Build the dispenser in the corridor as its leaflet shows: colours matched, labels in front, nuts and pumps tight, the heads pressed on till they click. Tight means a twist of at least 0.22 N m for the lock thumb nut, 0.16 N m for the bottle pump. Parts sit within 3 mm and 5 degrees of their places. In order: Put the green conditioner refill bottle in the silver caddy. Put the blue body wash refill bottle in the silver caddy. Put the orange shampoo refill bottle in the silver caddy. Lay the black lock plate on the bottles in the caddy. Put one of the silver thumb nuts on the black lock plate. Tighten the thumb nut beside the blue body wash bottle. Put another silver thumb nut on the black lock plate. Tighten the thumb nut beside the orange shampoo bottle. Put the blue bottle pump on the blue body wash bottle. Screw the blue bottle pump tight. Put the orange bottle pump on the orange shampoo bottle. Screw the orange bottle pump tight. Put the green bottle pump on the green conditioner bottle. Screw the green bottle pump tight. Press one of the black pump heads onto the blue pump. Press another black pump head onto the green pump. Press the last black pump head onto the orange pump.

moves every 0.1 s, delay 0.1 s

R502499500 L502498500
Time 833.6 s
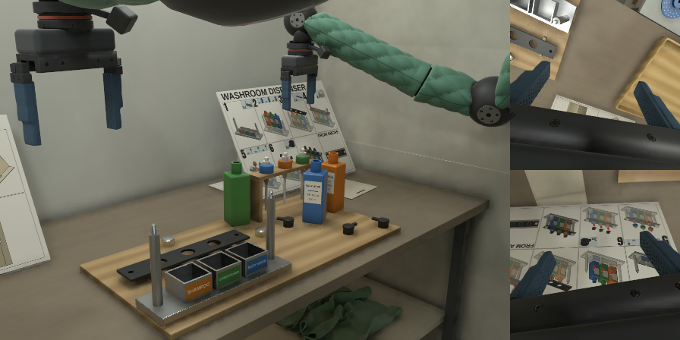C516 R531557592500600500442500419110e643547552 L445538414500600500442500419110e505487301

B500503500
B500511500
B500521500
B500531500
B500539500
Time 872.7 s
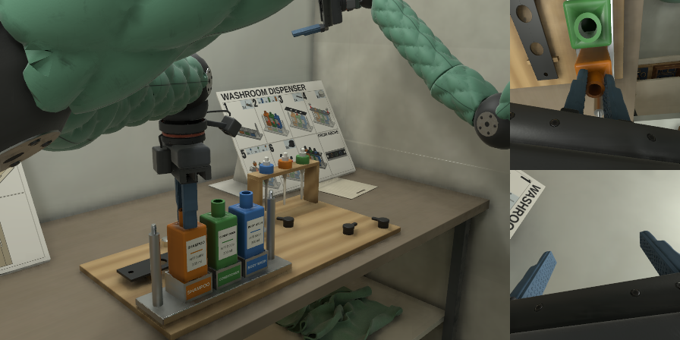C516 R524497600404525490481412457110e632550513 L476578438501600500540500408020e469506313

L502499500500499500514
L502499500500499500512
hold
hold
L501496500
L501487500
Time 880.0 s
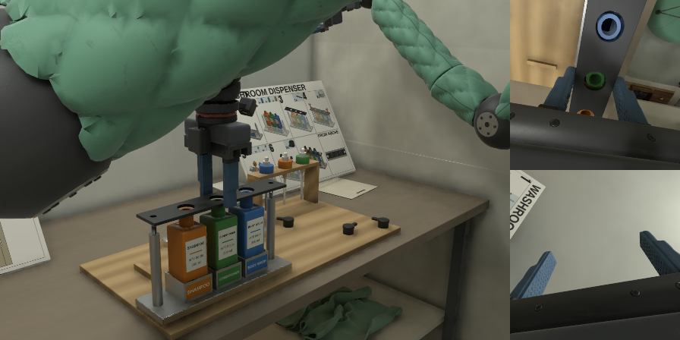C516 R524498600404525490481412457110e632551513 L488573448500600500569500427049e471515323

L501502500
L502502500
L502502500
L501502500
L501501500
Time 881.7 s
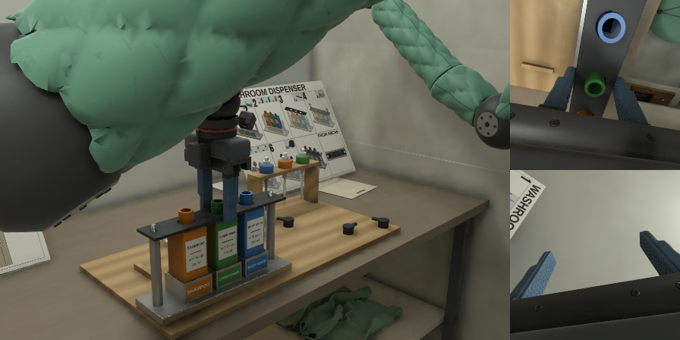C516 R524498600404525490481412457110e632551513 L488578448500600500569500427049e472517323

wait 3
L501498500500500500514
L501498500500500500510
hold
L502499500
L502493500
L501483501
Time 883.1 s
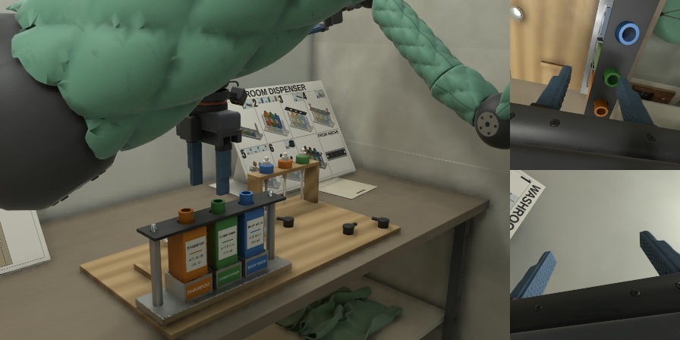C516 R524497600404525490481412457110e632551513 L482569456500600500568500427057e470516330

L473513543e500507546
L473517542501500501494e502508547
L475522540e505510546
L477528537501500501497e507510545
L479534534
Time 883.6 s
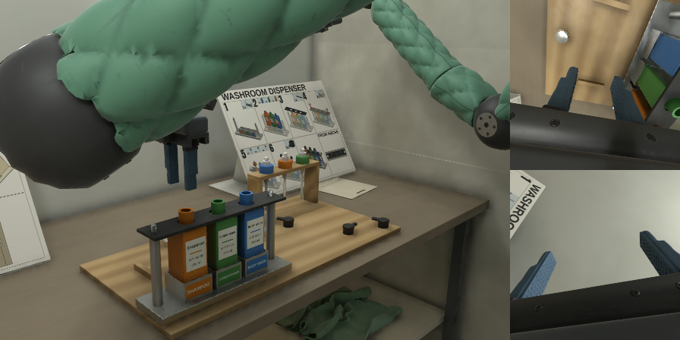C516 R524498600404525490481412457110e632551513 L468576478501600500569500427044e470519350

L483540526
L488546519
L493544511
L497534504e510510518
L500522500
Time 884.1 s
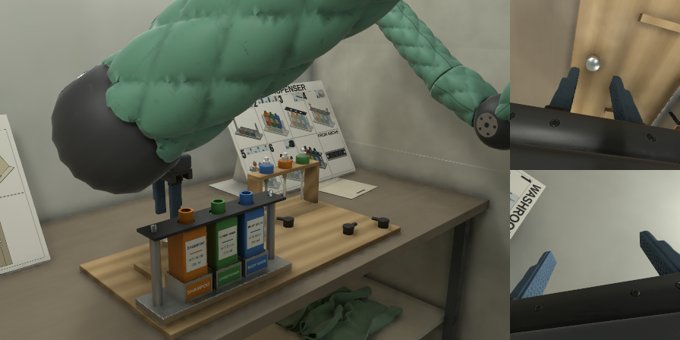C516 R524498600404525490481412457110e632551513 L459597491501600500568500427041e475526365

hold
hold
hold
hold
hold
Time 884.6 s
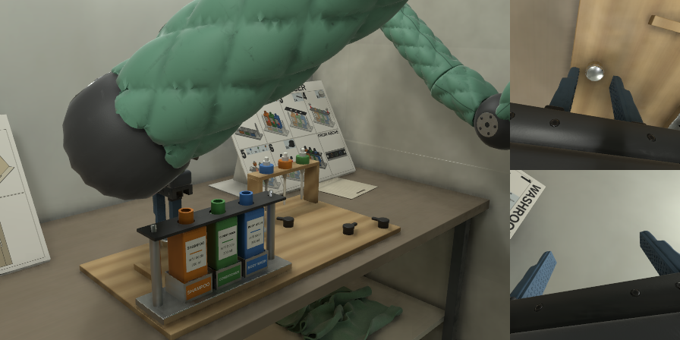C516 R524498600404525490481412457110e632551513 L459603491500600501568500427041e476527366

L500499499
L499499499
hold
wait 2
L502506499
L502514499499500500500
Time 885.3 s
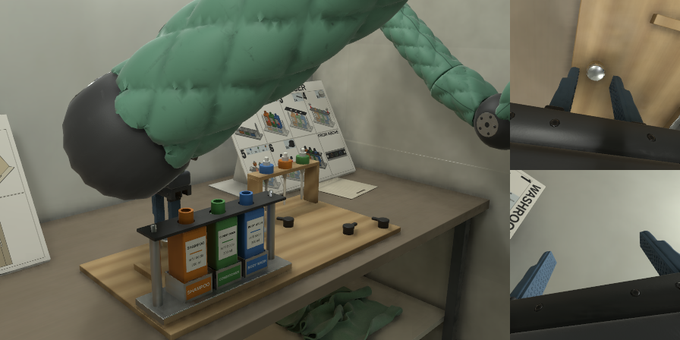C516 R524498600404525490481412457110e632551513 L459603491500600501568501427041e476527366

L502517499
L501513500500500500460
L501508499
L501500499
L501487499
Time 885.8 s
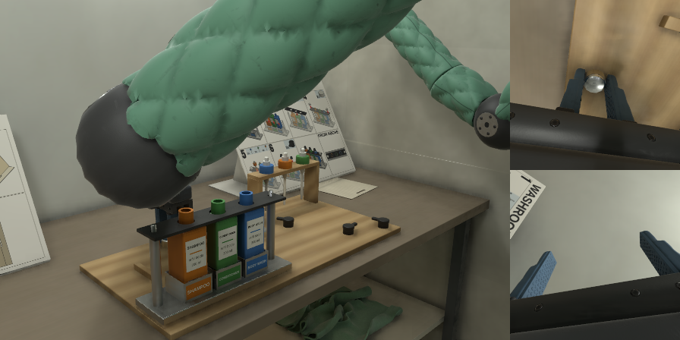C516 R524498600404525490481412457110e632551513 L459610491500600500568500427025e478529367

L503475498
L512464494e492491498
L523458490e491491493
L532461485e494494489
L539464483e497497488
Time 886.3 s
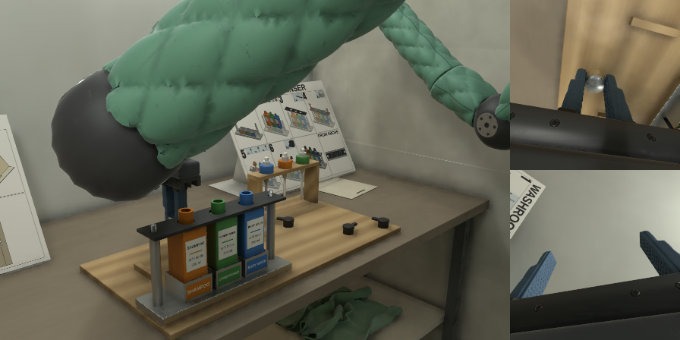C516 R524498600404525490481412457110e632551513 L465596488500600501568501427024e475526363

L543468481
L544470481
L543471480
L543471481e500500494
L544471481e499499496
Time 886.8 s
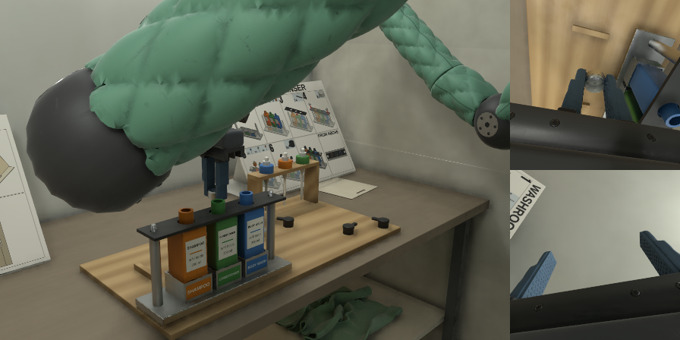C516 R524498600404525490481412457110e632551513 L488579478500600501568501427024e474525352

L544471481
L545474480
L543479481
L530495487
L515510494
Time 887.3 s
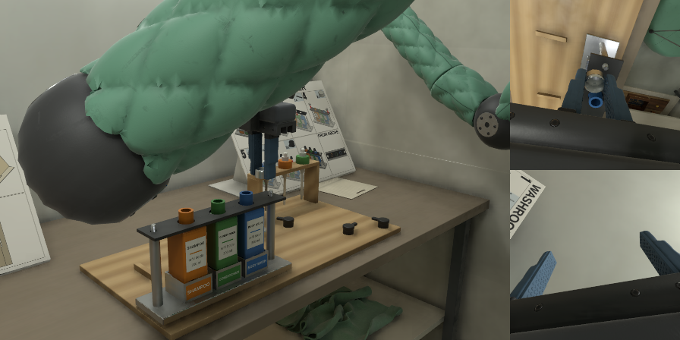C516 R524498600404525490481412457110e632551513 L508568469500600501568501427024e474526348

L505513498
hold
hold
hold
L502501499
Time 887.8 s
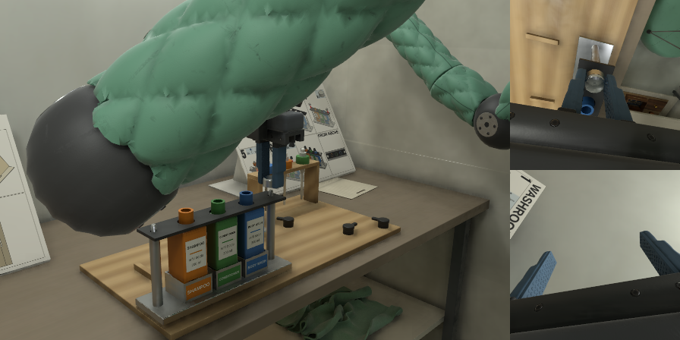C516 R524498600404525490481412457110e632551513 L509572469500600500568500427024e476528347

L502503499
L501505500
L501504500e500500506
L501505500e500500505
L501504499500503500500e499499505
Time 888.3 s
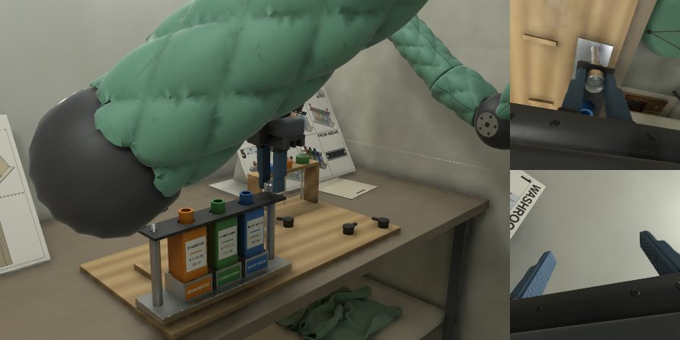C516 R524498600404525490481412457110e632551513 L510574469500600500568500427024e476528347

L501502499500522500500e493491506
L501499499500543500500
L501499499500556500500
L501499499500557500500e484477509
L500499500500558500500
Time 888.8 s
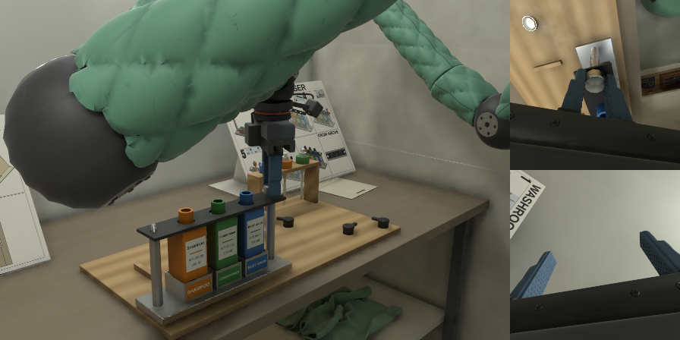C516 R524498600404525490481412457110e632551513 L510575469500600500515500401024e472522348

L500499500501557500500
L501499500501558500500e487478510
L501499500501558500500
L501499500500558500500
L501499500500557500500
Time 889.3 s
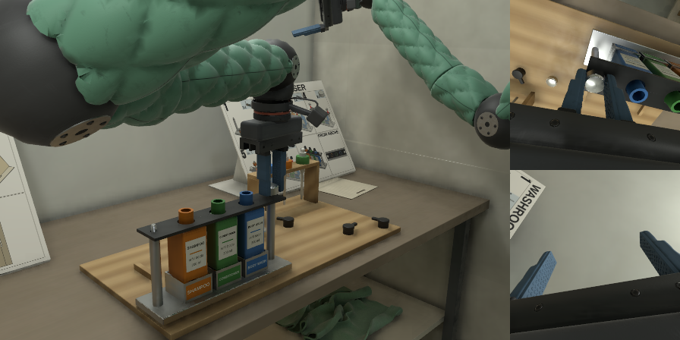C516 R524498600404525490481412457110e632550513 L510575469500600500425500434024e465511351

L501499500501558500500e490480511
L501499501501558500500
L501499501500558499500
L501499501500557499500
L502499501500558500500e492481512
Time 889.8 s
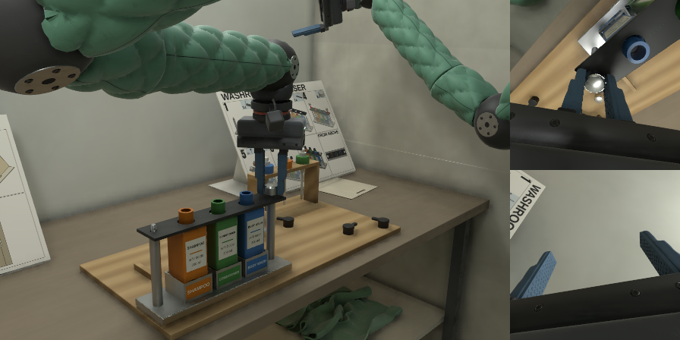C516 R524498600404525490481412457110e632551513 L509576468501600499404501530024e460501354

L502499500501557500500
L502499500500558499500
L502499500500557500500
L502499500500558500500e495483514
L502499500500558500500
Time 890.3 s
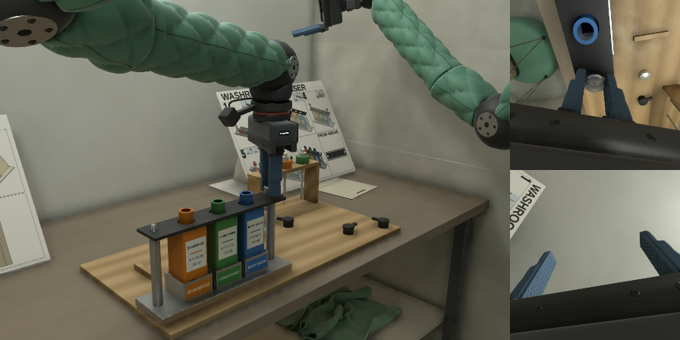C516 R524498600404525490481412457110e632551513 L509576469500600499475501597024e456492358

L502499500500556499500
L502499500500557499500e496484513
L502499500501558500500
L502499499501558500500
L502499499500557499500
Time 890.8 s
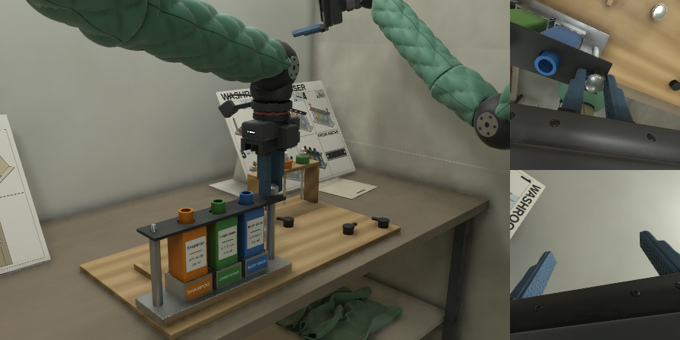C516 R524498600404525490481412457110e632551513 L509576469500600499569501573024e453482363

L502499499500557499500e497483513
L502499499500558499500
L502499499500554500500
L501499499500534500500
hold
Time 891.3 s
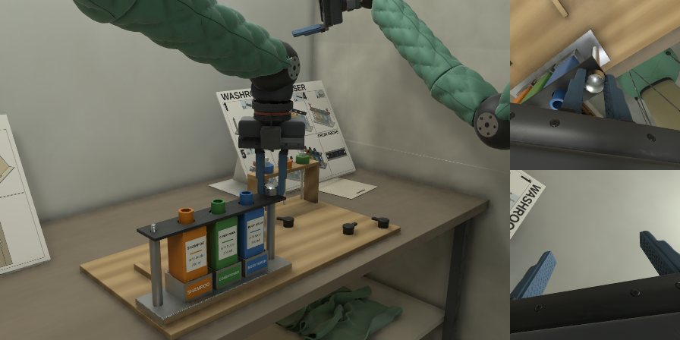C516 R524498600404525490481412457110e632551513 L510576469500600500599500485024e452474367

L501499499500503500500
hold
hold
L501499499500500500515
L501499499500500500511
hold
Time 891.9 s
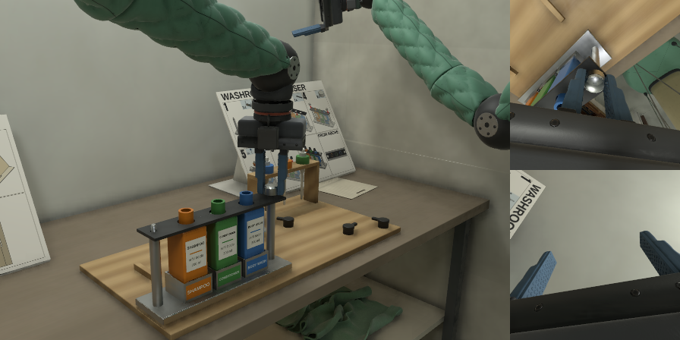C516 R524498600404525490481412457110e632551513 L510576469500600500598500479024e452473368

hold
L501498499500496500500
L501498500500478500500
L501499500500458500500e503514498
L501500499500446500500
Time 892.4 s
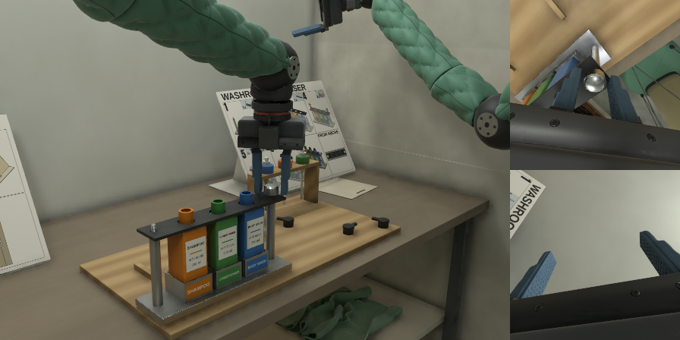C516 R524498600404525490481412457110e632551513 L510575469500600500600500490035e452474367

L501499499500445500500
L501499499500445500500e504517496
L501498499500444501500
L501498499500445501500
L502499499500446500500
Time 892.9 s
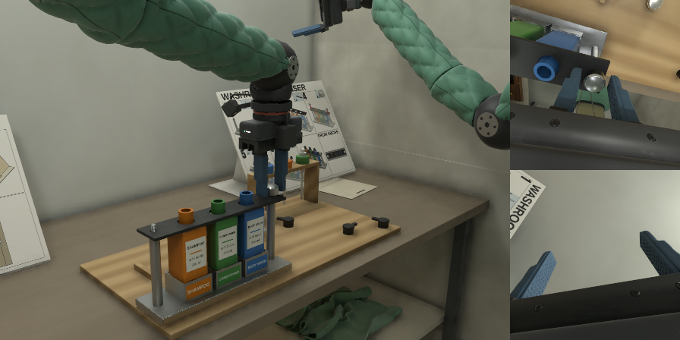C516 R524498600404525490481412457110e632551513 L509575469500600500564500577035e453482363

L501499500500444500500e505517497
L501499500500444500500
L501499500499444500500
L501499499499445500500
L501499499500445501500
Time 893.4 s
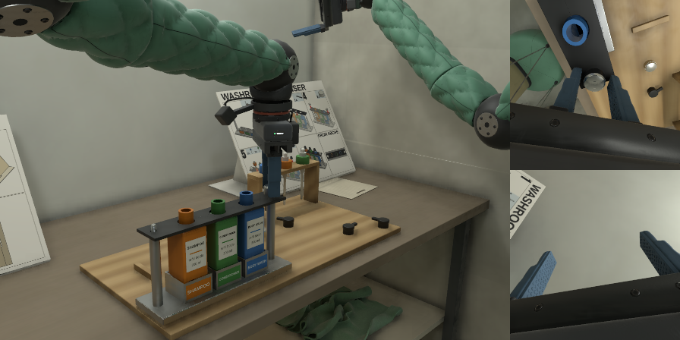C516 R524498600404525490481412457110e632551513 L510576469501600500472501596035e456491358

L501499499500444501500e507518497
L501499500500445500500
L501499500500444500500
L502499499500445500500e508518498
L502498499500445501500
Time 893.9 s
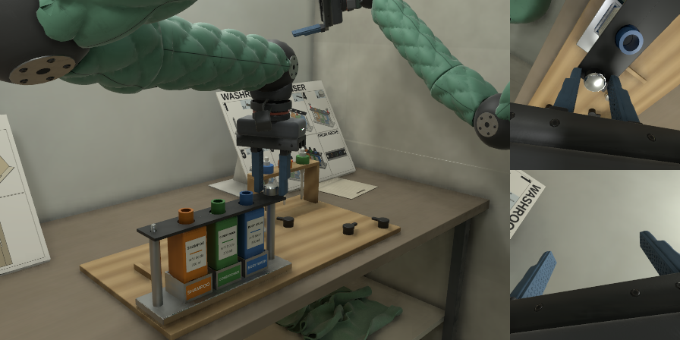C516 R524498600404525490481412457110e632551513 L509576469501600500405501530035e459500355

L501498500500445501500
L501500500500445500500
L501499500500444500500e510520498
L501499499500445500500
L501498499500444500500
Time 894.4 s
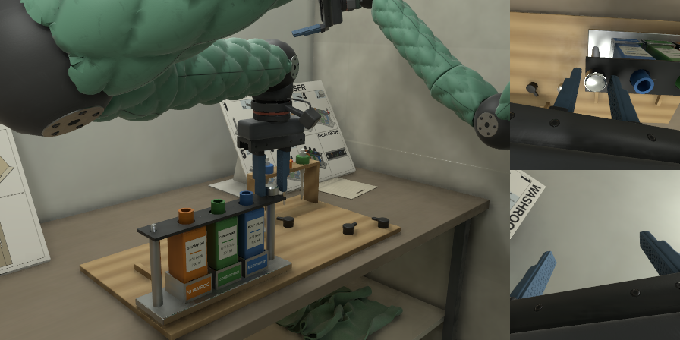C516 R524498600404525490481412457110e632551513 L510576469501600500422500438035e464509351

L501499499500445500500e513521499
L501499500500444501500
L501499500500445501500
L502499499500445500500e515522500
L501498499500449500500
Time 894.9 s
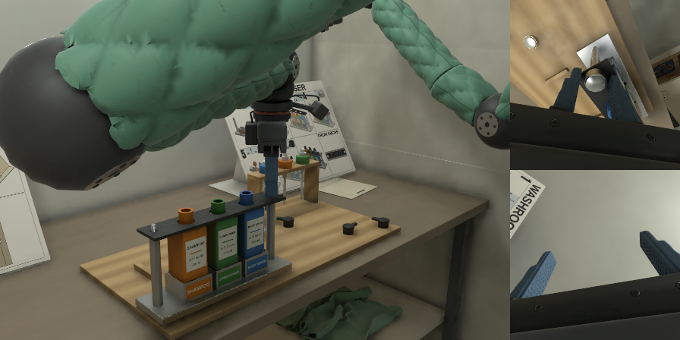C516 R524498600404525490481412457110e632551513 L510575469500600500509500400035e471520349

L501499499500466500500
L501500499
hold
L501498500500500501465
hold
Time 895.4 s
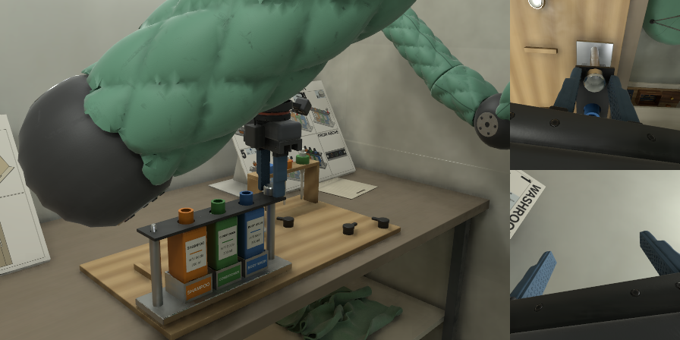C516 R524498600404525490481412457110e632551513 L510575469500600500555500416035e475526347

hold
hold
L501499499500504500500
L501499499500522500500
L501499499500542500500e487482508
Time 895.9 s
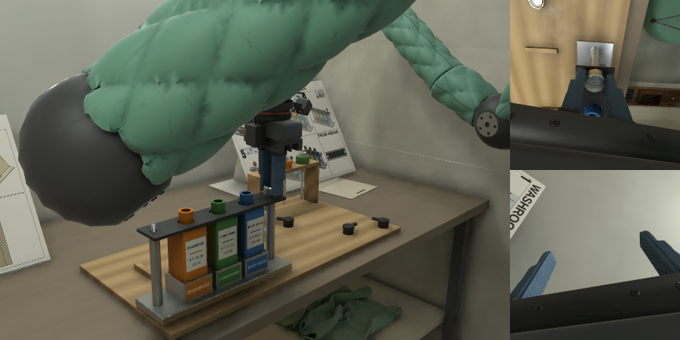C516 R524498600404525490481412457110e632551513 L510575469500600500554500416024e475526348

L501499500500554500500
L501499500500555500500
L501499500500555500500e486479510
L501499500500556500500
L501499500500556500500
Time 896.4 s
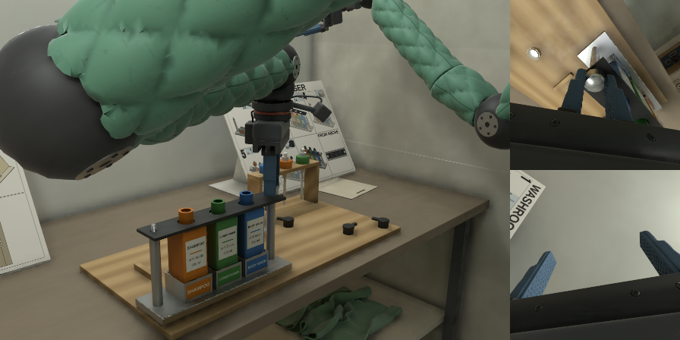C516 R524498600404525490481412457110e632551513 L510575469500600500471500404024e468516350

L501499500500556500500
L501499500500555500500e490480511
L501499500500556500500
L501499500500556499500
L501499500500555499500
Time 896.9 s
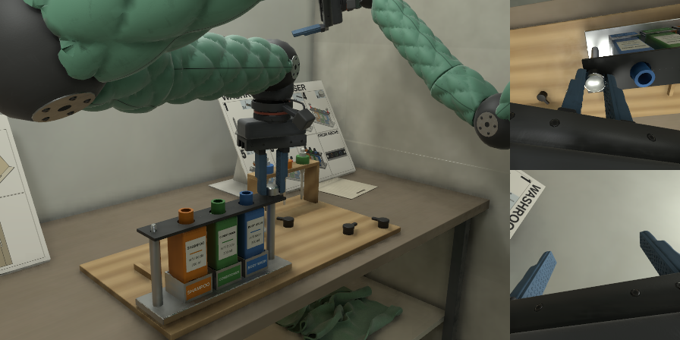C516 R524497600404525490481412457110e632550513 L510575469500600500404500472024e462505353

L501499500500556500500e492482512
L502499500500556500500
L502499500500555500500
L502499500500555500500e494483512
L502499500500556499500
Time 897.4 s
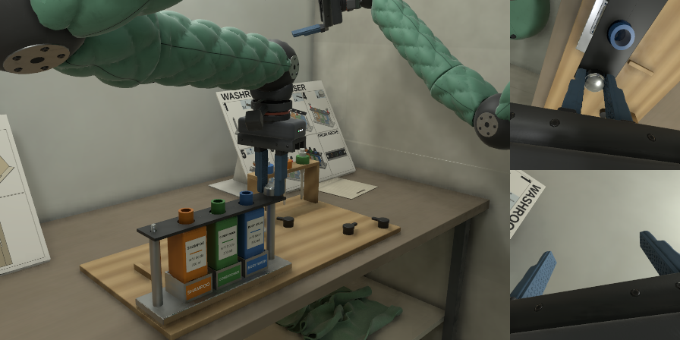C516 R524498600404525490481412457110e632551513 L509575469500600500423501563024e458496356

L502499500500556499500
L502499500500556500500
L502499500500556500500e495484513
L502499500500555499500
L502499500500556500500
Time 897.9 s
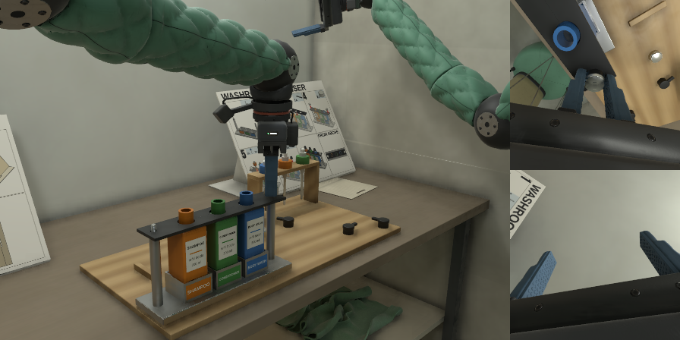C516 R524498600404525490481412457110e632551513 L509576469500600499510501600024e455487360

L502499500500556500500e496484512
L502499499500555499500
L502499499500555500500
L502499499500555500500
L502499499500555499500e498485513
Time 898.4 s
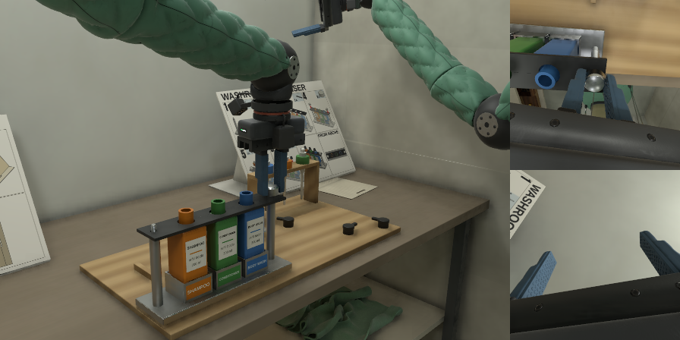C516 R524498600404525490481412457110e632551513 L509576469500600499588501547024e453479365

L502499499500552499500
L501499499500534500500
hold
L501499499500502499500
hold
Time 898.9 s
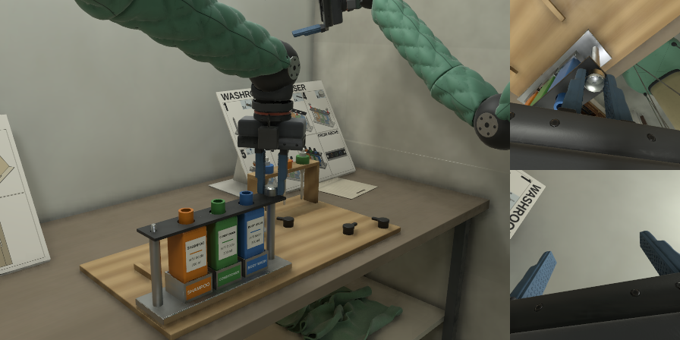C516 R524498600404525490481412457110e632551513 L510576469500600500598500480024e452473367

L501499499500500500500
hold
hold
L501499499500500500515
L501499499500500500511
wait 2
L501498500500496500500
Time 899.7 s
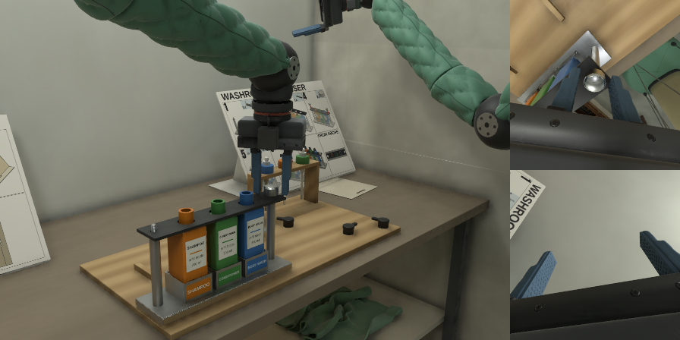C516 R524498600404525490481412457110e632551513 L510576469500600500598500480035e452473367

L501498500500478500500
L501499499500458500500e503513499
L501500499500447500500
L501499499500445500500
L501499499500445500500
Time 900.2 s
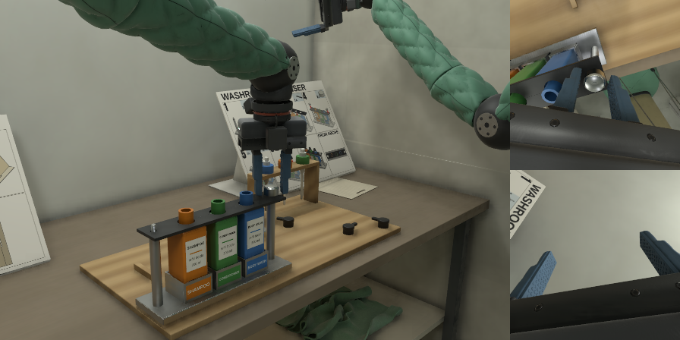C516 R524498600404525490481412457110e632551513 L510576469500600500593500537035e453478364

L501499499500444501500e504516497
L501499500499446501500
L502498500500444500500
L502499499500444500500
L501499499500444500500
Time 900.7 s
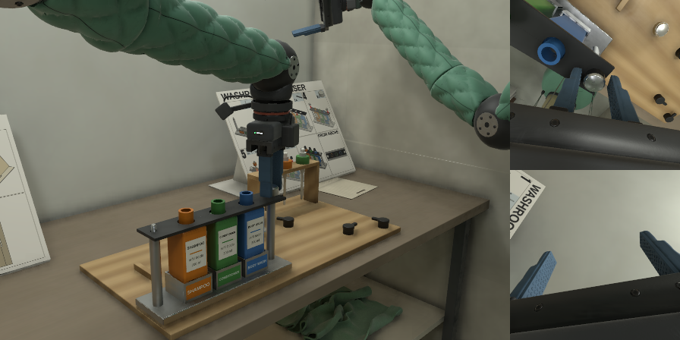C516 R524498600404525490481412457110e632551513 L510576469501600499530500595035e454485361

L501499500500444500500e506518498
L501499500500445501500
L501499499499445501500
L501499499500444500500
L501499500500445500500e507517497
